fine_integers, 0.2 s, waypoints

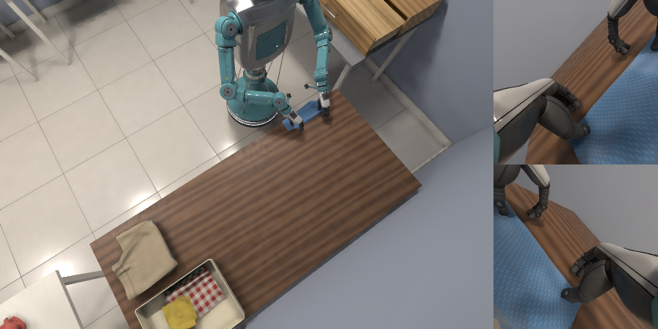R 569 -115 22, 21 4 -98, 95 23 22, 37, tips 15 20 125, 21 72 126, 4 73 125. L 579 73 22, 20 -6 -98, -94 25 -21, 38, tips 15 -20 125, 21 -72 125, 4 -73 125. Base. Camera 954 -750 1487, -24 17 -96, 58 82 0
56882,-11456,2245,18528,23481,2503,3743,1523,2010,12506,2085,7231,12559,391,7274,12489,57860,7292,2176,-18297,23827,-2603,3756,1483,-1993,12472,2115,-7235,12531,402,-7263,12525,0,0,0

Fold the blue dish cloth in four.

57141,-11462,1935,18549,23500,2480,3975,1534,1825,12541,2081,7226,12560,350,7319,12468,58096,7323,1819,-18329,23848,-2570,4048,1524,-1665,12505,2129,-7263,12551,448,-7209,12599,222,-1,0
